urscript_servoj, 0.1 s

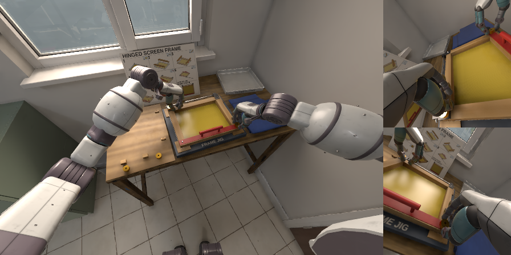R joints 47 70 -44 127 36 -61 52, 586 -305 79, 1 1 -100, 100 9 2, 14, tips 22 42 152, 36 82 156, 9 71 153. L joints 63 22 -40 92 53 -76 -17, 752 2 76, 0 1 -100, -53 85 1, 12, tips 24 -43 153, 34 -74 154, 9 -75 155. Torso joints 485. Base. Head -8 54. Camera 184 -11 641, 59 -8 -80, -13 -99 0
servoj([0.8187, 1.2232, -0.7641, 2.2249, 0.6340, -1.0710, 0.9155]) # right
rq_move(225) # right
set_thumb([0.022, 0.042, 0.152]) # right
set_index([0.036, 0.082, 0.156]) # right
set_middle([0.009, 0.071, 0.153]) # right
servoj([1.1006, 0.3792, -0.6928, 1.6142, 0.9311, -1.3213, -0.2964]) # left
rq_move(230) # left
set_thumb([0.024, -0.043, 0.153]) # left
set_index([0.034, -0.074, 0.154]) # left
set_middle([0.009, -0.075, 0.155]) # left
set_torso([0.485])
set_base([0.000, 0.000, 0.0000])
set_head([-0.1344, 0.9353])

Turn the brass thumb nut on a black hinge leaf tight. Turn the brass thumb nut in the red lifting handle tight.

servoj([0.8205, 1.2191, -0.7642, 2.2238, 0.6303, -1.0846, 0.9228]) # right
rq_move(223) # right
set_index([0.035, 0.082, 0.156]) # right
set_middle([0.009, 0.072, 0.153]) # right
servoj([1.1035, 0.3805, -0.6922, 1.6087, 0.9328, -1.3175, -0.3134]) # left
rq_move(220) # left
set_thumb([0.001, -0.038, 0.150]) # left
set_index([0.034, -0.075, 0.154]) # left
set_base([0.000, 0.000, 0.0001])
set_head([-0.1334, 0.9352])
